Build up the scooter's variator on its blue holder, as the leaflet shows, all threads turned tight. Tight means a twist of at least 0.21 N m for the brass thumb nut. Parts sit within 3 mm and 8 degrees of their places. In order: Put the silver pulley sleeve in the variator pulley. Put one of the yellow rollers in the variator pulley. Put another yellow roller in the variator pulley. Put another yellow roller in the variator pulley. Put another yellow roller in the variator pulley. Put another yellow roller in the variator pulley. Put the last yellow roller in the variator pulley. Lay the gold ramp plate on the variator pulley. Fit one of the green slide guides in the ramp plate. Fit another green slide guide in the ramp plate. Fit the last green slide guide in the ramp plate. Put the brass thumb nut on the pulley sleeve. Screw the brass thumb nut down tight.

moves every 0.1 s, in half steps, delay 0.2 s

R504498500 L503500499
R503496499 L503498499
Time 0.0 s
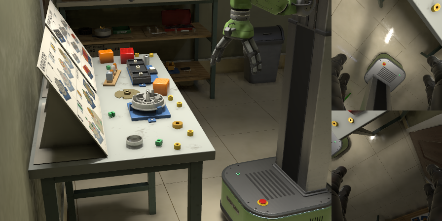C524 R443599782499600499403499526126t518426647i518574647m482574647r482426647e519548769 L555623605496600499418497558126t518574647i518426647m482426647r482574647e615581653

Re498502499 Le496504498
R504496497e496510498 Le496508495
Re496516500 Le496514495
Re496514500 Le494514495
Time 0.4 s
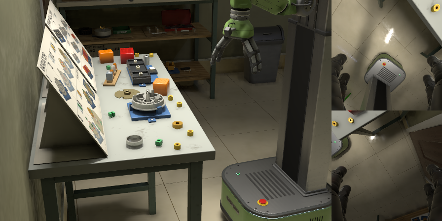C524 R443599782499600499403499526126t518426647i518574647m482574647r482426647e519548769 L555623605496600499418497558126t518574647i518426647m482426647r482574647e615581653

R504496500e496516500 Le494514495
Re493516501 Le492512494
Re493516501 Le494514495
Re493512501 Le494512495
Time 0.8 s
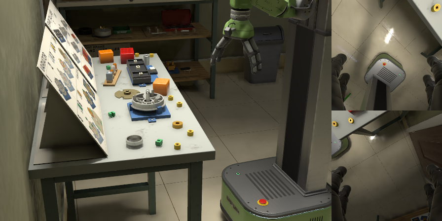C524 R443599782499600499403499526126t518426647i518574647m482574647r482426647e519552769 L555623605496600499418497558126t518574647i518426647m482426647r482574647e614584652

Re494508499 Le494508495
Re496506500 Le496506495
Re496506500 Le496506495
Re496504500 Le496506495
